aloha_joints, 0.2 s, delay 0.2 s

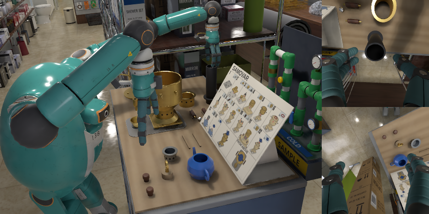R joints 109 80 -61 97 114 -115 -42, 410 -298 315, 0 0 -100, 0 100 0, 126, tips 0 -75 146, 12 74 147, -12 74 147. L joints 107 60 -79 37 -82 105 112, 584 422 230, -1 0 -100, -36 93 0, 74, tips 0 47 146, 12 -44 147, -12 -44 147. Torso joints 476. Base. Camera 564 -986 727, -15 87 -46, 99 13 -7
[1.867, 1.043, -1.373, 0.649, -1.436, 1.832, 1.961, 0.58, 0.000, 0.047, 0.146, 0.012, -0.044, 0.147, -0.012, -0.044, 0.147, 1.902, 1.401, -1.060, 1.685, 1.997, -2.000, -0.727, 1.00, 0.000, -0.075, 0.146, 0.012, 0.074, 0.147, -0.012, 0.074, 0.147, 0.476, 0.000, 0.000, 0.000]

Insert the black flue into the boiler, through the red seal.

[1.837, 1.069, -1.368, 0.712, -1.428, 1.804, 1.991, 0.50, 0.000, 0.042, 0.146, 0.012, -0.038, 0.147, -0.012, -0.038, 0.147, 1.902, 1.400, -1.061, 1.684, 1.996, -2.000, -0.727, 1.00, 0.000, -0.075, 0.146, 0.012, 0.074, 0.147, -0.012, 0.074, 0.147, 0.476, 0.000, 0.000, 0.000]
